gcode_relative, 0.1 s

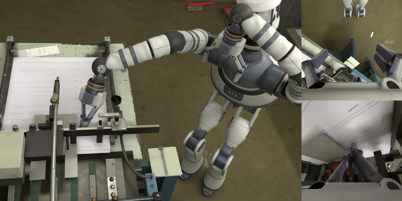R 651 -343 838, 53 12 -84, -23 97 -1, 0. L 278 -35 1068, 0 0 -100, 0 100 0, 120. Camera 1240 228 1863, -61 -33 -72, -58 80 13

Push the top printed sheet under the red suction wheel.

T1 G91 G1 X-5.5 Y-5.7 Z2.0 A0.0 B0.0 C0.0 S0.4
